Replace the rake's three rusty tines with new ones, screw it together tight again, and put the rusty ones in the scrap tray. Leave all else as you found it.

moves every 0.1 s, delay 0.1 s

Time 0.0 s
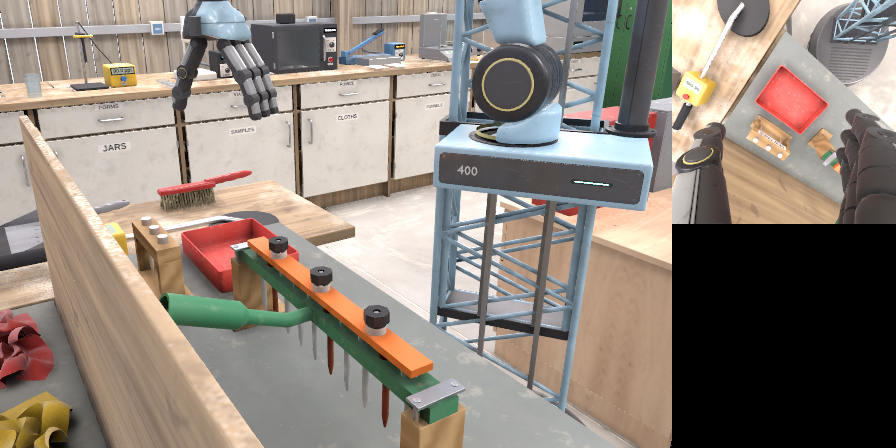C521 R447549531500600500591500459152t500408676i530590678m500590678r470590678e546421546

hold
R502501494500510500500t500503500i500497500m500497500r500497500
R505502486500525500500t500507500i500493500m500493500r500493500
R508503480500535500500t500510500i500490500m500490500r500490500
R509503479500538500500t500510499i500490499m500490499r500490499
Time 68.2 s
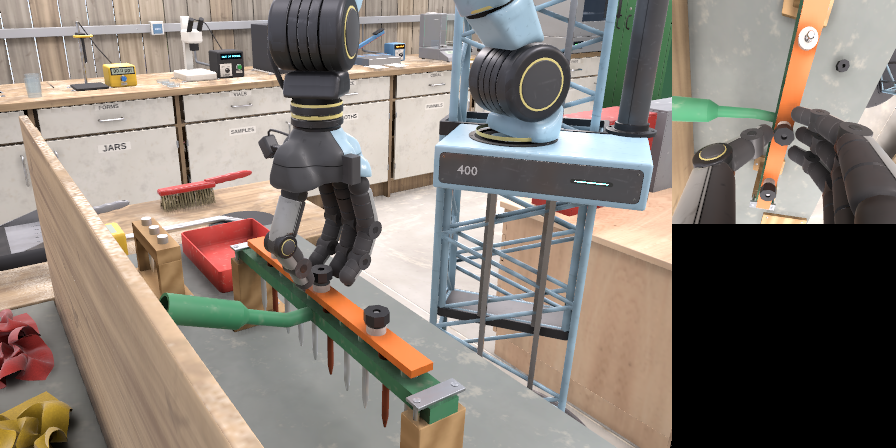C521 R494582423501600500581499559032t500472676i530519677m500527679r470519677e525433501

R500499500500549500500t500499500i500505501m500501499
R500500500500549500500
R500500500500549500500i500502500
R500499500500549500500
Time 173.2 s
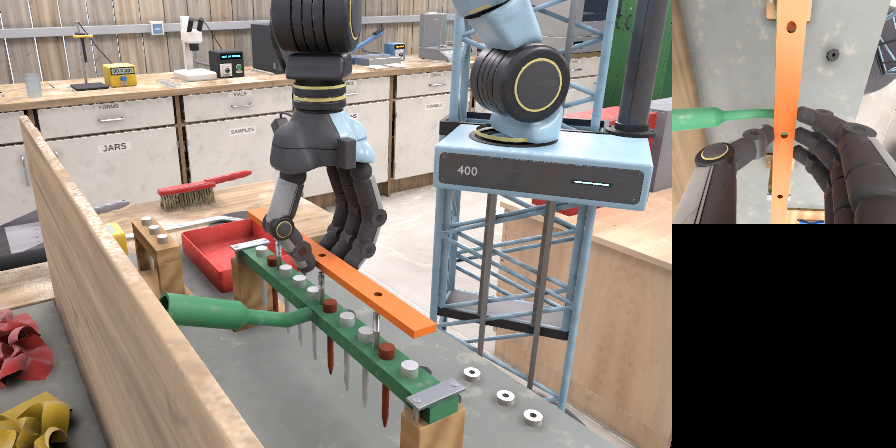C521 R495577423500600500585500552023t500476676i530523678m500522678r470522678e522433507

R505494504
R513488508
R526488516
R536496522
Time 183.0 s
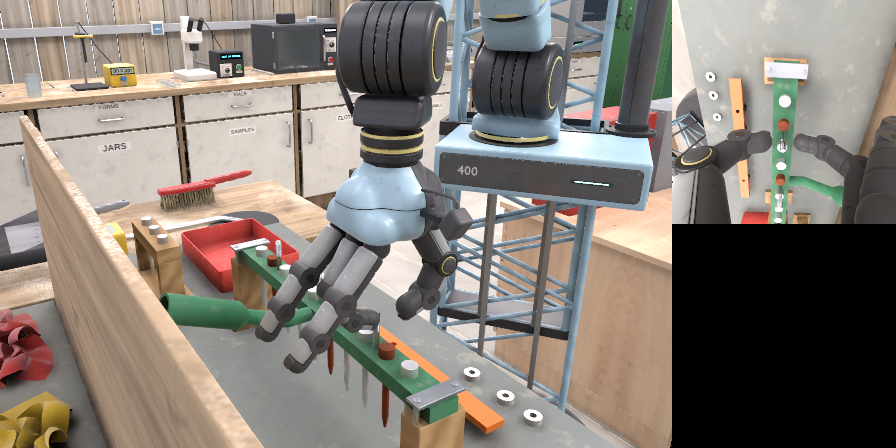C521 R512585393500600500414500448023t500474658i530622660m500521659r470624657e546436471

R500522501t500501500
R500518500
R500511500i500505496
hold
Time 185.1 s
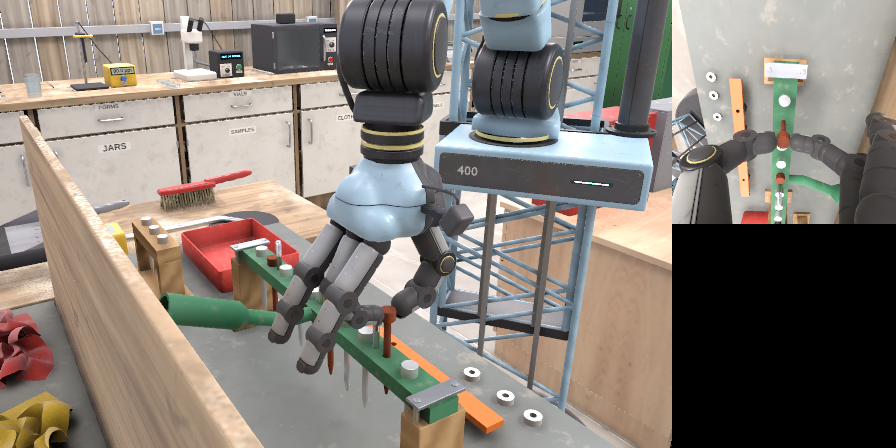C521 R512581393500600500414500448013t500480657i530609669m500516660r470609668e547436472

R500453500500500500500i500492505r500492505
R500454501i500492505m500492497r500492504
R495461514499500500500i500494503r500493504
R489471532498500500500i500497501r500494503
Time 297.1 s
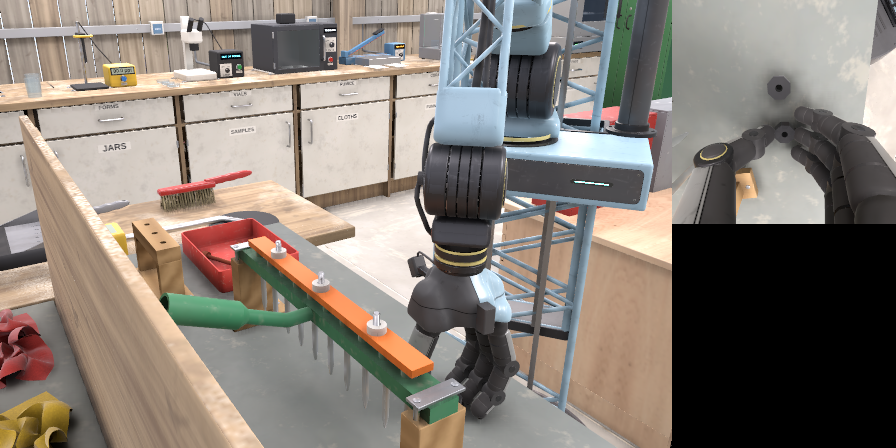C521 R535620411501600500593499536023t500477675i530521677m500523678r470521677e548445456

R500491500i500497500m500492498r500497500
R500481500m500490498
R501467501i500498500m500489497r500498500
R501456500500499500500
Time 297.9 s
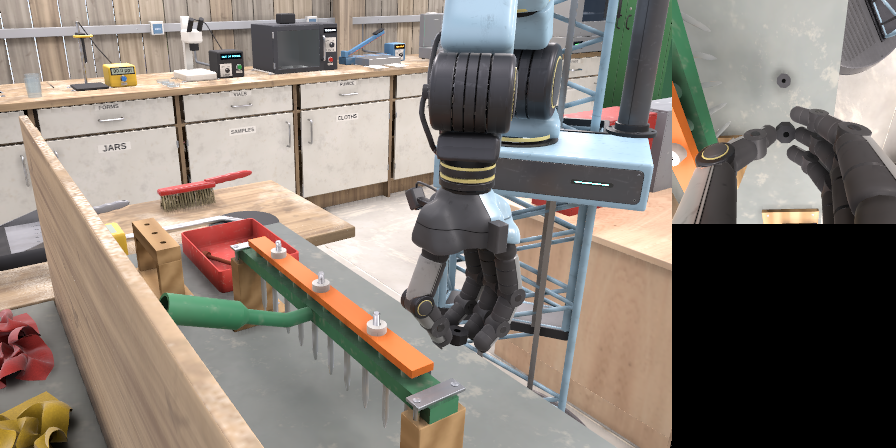C521 R535594411500600499589500547022t500479675i530516676m500524679r470516677e555432474

R491447494501480500500t500508497i500498499m500487496r500499499
R486450490501479500500
R474461484501479500500
R464475478500480500500
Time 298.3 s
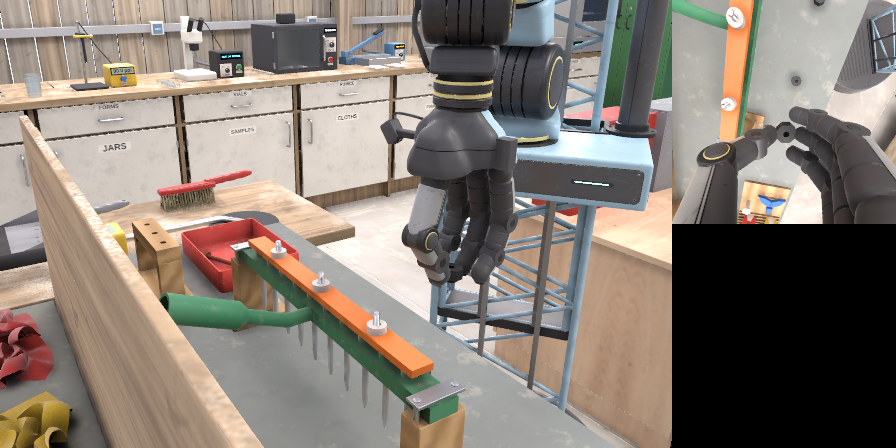C521 R530572408500600500571500570021t500479675i530515676m500524679r470514676e557425488

R459492474500480499500
R461505475500482499500
R472513482500487500500
R485516490500493501500e480512489
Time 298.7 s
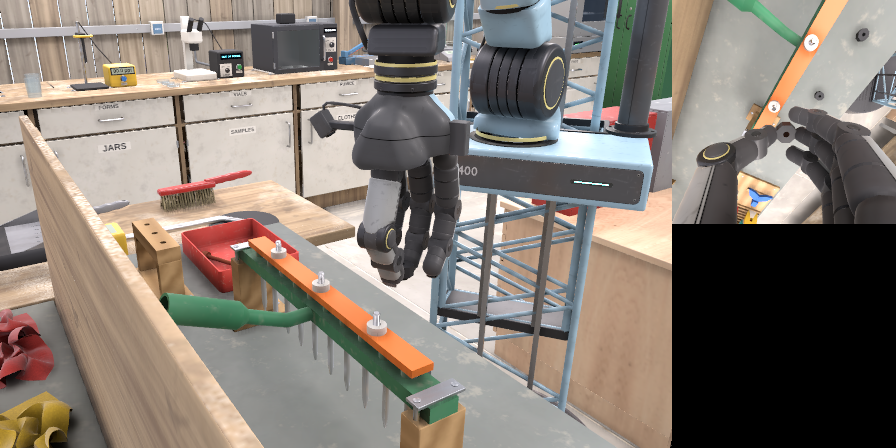C521 R515570398501600500550499587021t500479675i530514676m500524679r470514676e548429485

R495511496e487506496
R498504499
hold
hold
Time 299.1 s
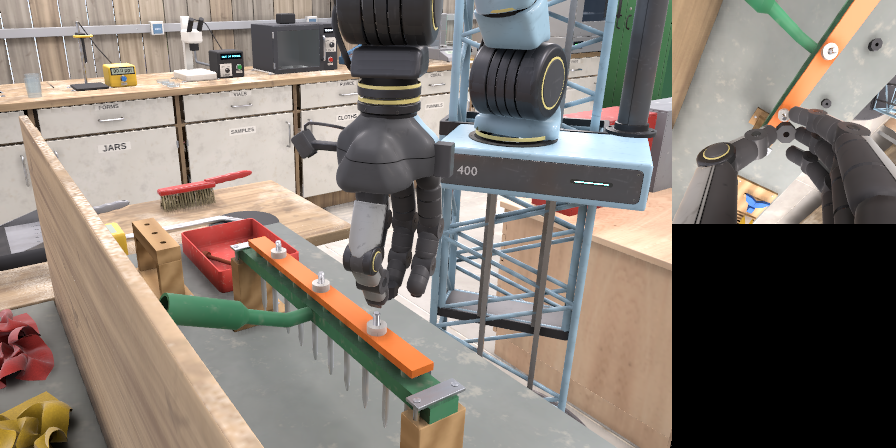C521 R512573396500600501546499589021t500479675i530514676m500524679r470514676e542432482

hold
R499502501
R498504501e493502501
R497505501e490503502
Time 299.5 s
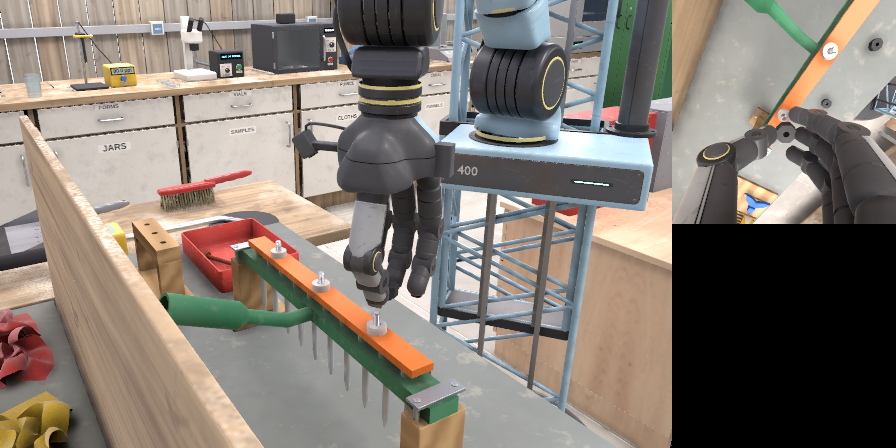C521 R512574397500600500546500589021t500479675i530514676m500524679r470514676e542432482

R496505501e490503502
R498505501e491503501
R497505501e491503501
R498505501t500507498m500486495e492503501
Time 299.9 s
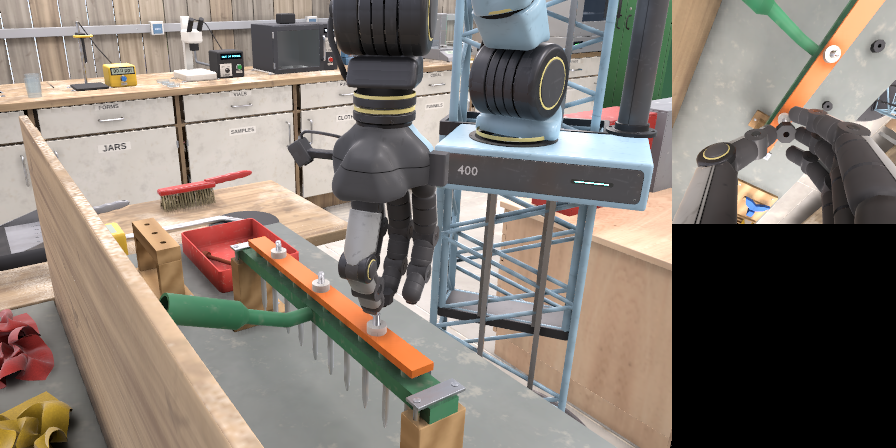C521 R511576397500600500546500589021t500479675i530514676m500524679r470514676e538433482

R498505501e492503501
R499505500e491504501
R500506500e491504501
R500506500e491504501
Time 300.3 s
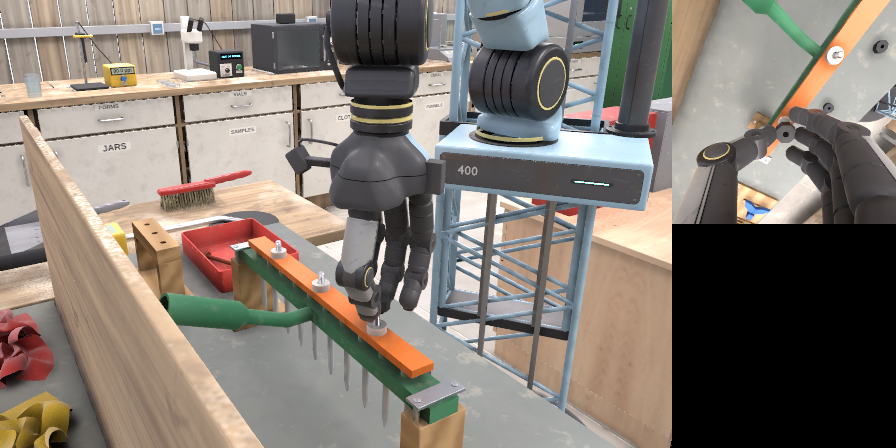C521 R510578397500600500546500589022t500479675i530514676m500524679r470514676e535435483

R500505500e492503500
R500505500e494503500
R500506500e497503499
Re499502498
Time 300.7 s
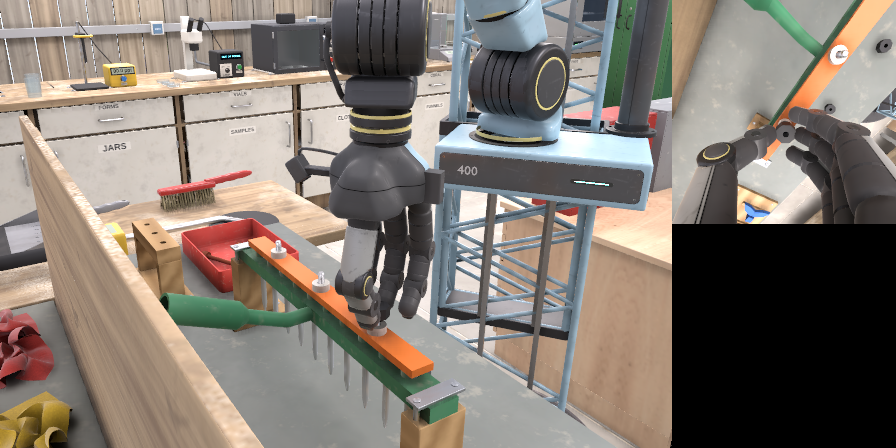C521 R510581397500600500546500589022t500479675i530514676m500523679r470514676e532436483

R500500500
hold
hold
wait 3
R500500500500513500500
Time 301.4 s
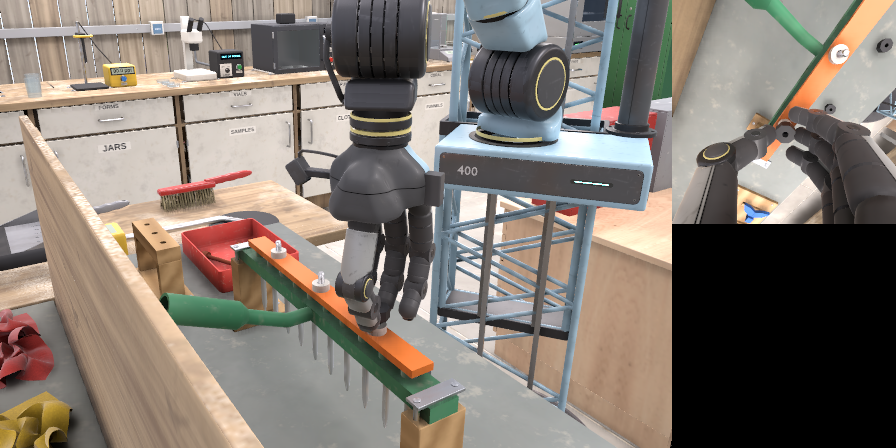C521 R510581397500600500546500589021t500478676i530514676m500523678r470514676e531437482

R500500501500528500500
R500500501500540500500
R500500501499547500500
R500500501499550500500
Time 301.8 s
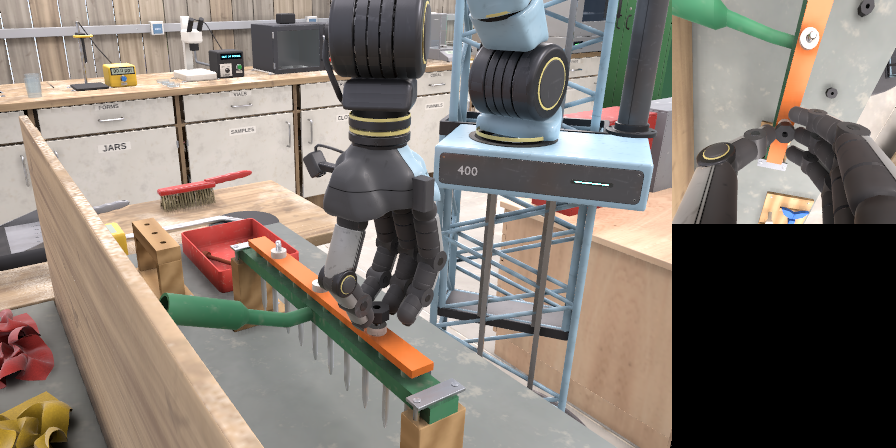C521 R510581397500600500579499561022t500478676i530514676m500523678r470514676e535436481

R500500501500549500500
R500500501500548500500
R501500501500548500500t500510497i500500501m500488497
R501500501500548500500
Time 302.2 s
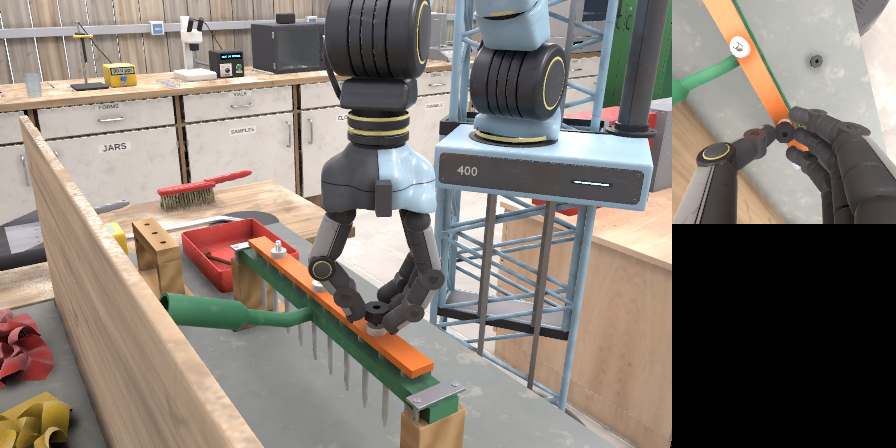C521 R510581397500600500600500494022t500478676i530514676m500523678r470514676e541434478

R501500501500548500500
R501500501500548500500
R502500501500548500500
R502501500500548499500
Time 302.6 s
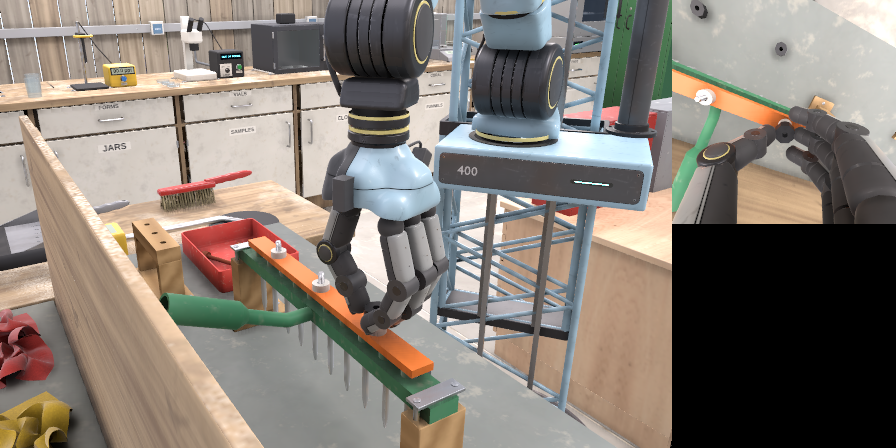C521 R510581398500600499572499431022t500478676i530515677m500522678r470514676e548433475

R502501500500548499500
R502500500500548500500
R502500500501548500500e520501489
R503501500500548500500
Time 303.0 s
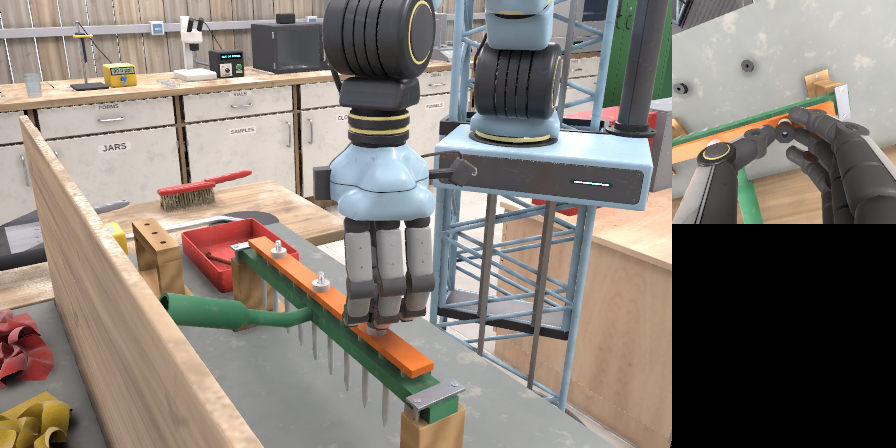C521 R510581398500600499510499401022t500478676i530514677m500523679r470514676e554433472

R502501499500548500500
R502500499500548500500
R502501498500548500500
R502501498500548500500
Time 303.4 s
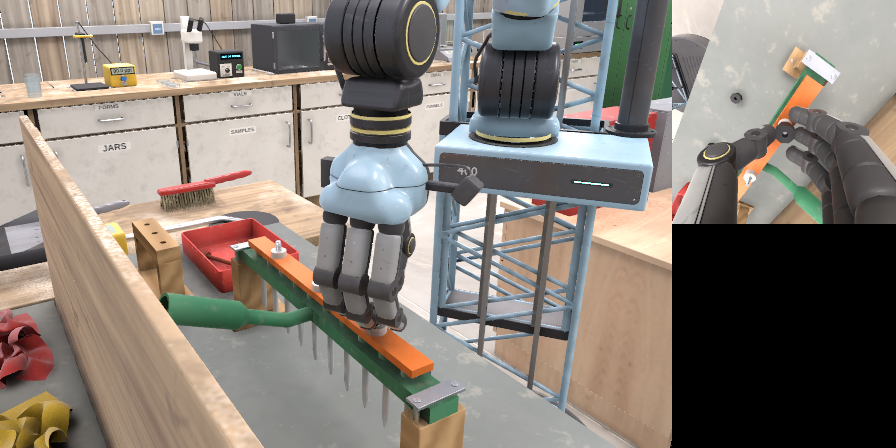C521 R510581398500600499443499418021t500478676i530514677m500523679r470514676e561434468

R502500498500548499500
R502501498500548499500
R501501498500548500500
R501500498500549500500
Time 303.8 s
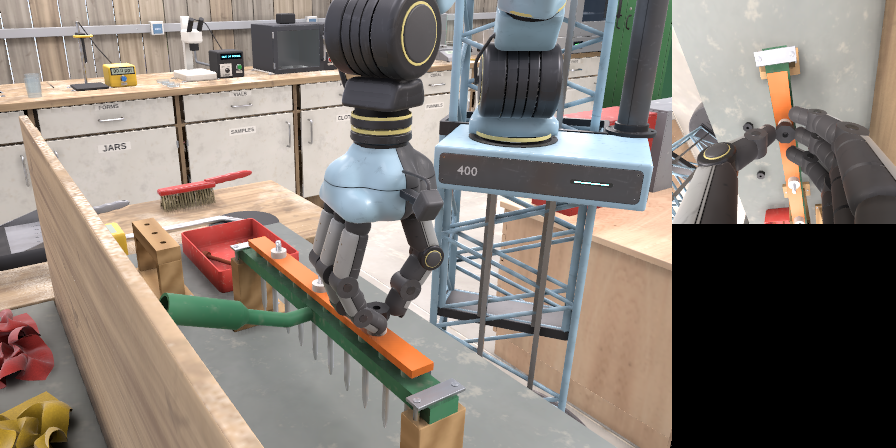C521 R510581398500600500404500474022t500478676i530514677m500523679r470514676e567435464

R501501498500549500500
R501501498500550499500
R500501499500550499500e521509485
R500501499500550500500
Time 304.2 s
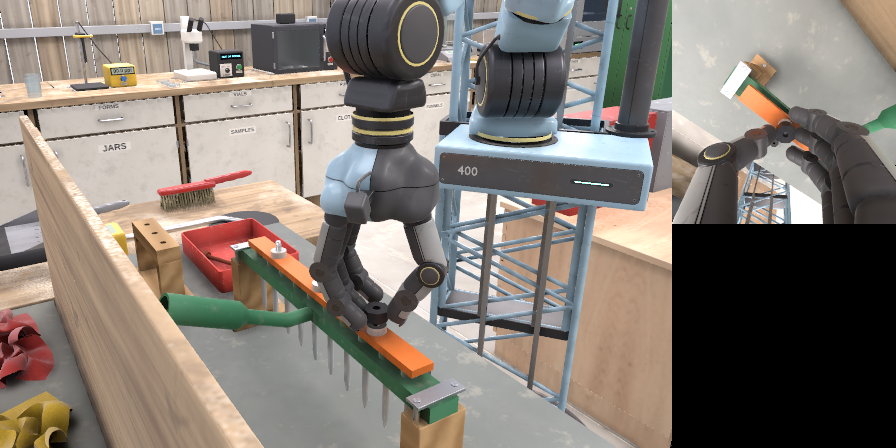C521 R510581398500600500410500544022t500479676i530514677m500523679r470514676e574437460

R500501499501550500500
R500501500500551500500
R500501500500551500500
R501501500500550500500
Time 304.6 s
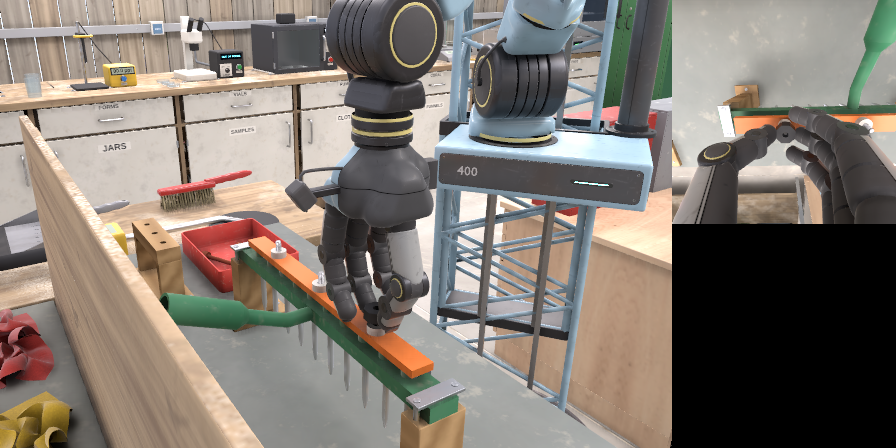C521 R510581397500600500463500593022t500478676i530514677m500523679r470514676e583441454

R500501500500550499500
R501501501500550499500
R501501501500546500500
R501501501500528500500
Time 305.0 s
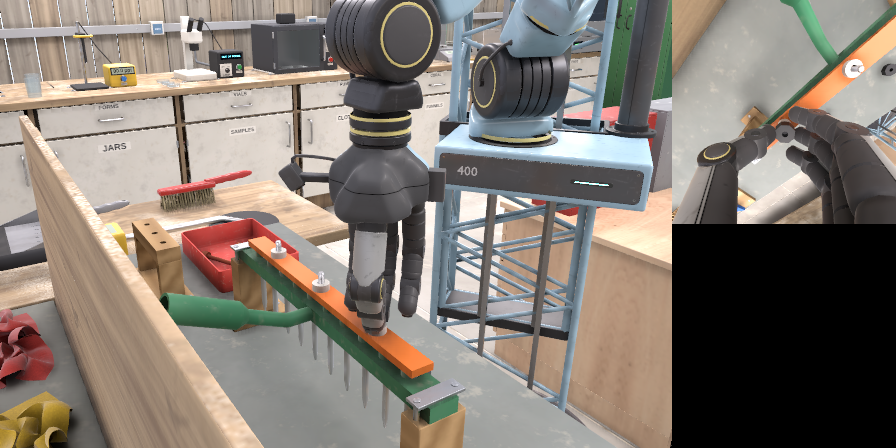C521 R510581397500600500535500594022t500478676i530514677m500523679r470514676e591446448

R501501501500510500500
hold
hold
R502501501501498500500t500507497m500492497
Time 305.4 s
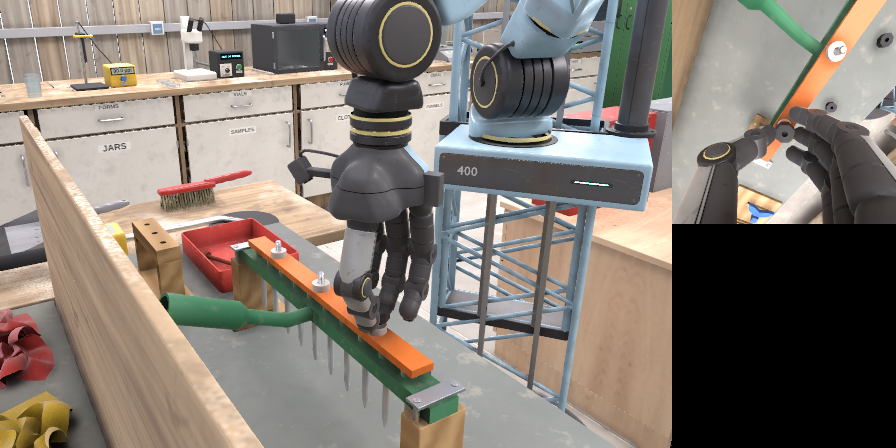C521 R510581397500600500550500587022t500478676i530514677m500522679r470514676e594449446

R501501501501496500500t500502499m500497499
R501501501500495500500t500499500m500501500
R501501500500494499500i500501500r500501500
R501501500500486499500i500502500m500501500r500502500
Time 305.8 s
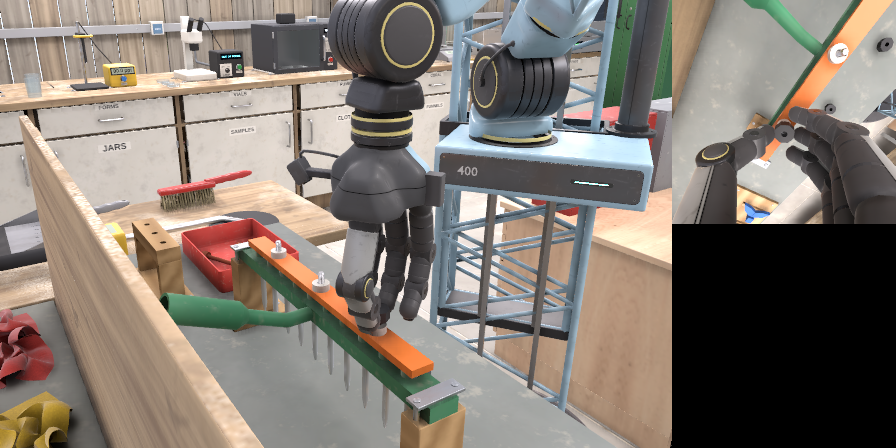C521 R510581397500600500546500589024t500476676i530514677m500523679r470514676e594448446

R501501500500475500500t500500499m500502500r500502500
R500500501500463500500t500497500i500504500m500504500r500504500
R500500501500454500500t500493500i500510501m500507500r500509501
R499500500500450500500t500491499i500512501r500511501
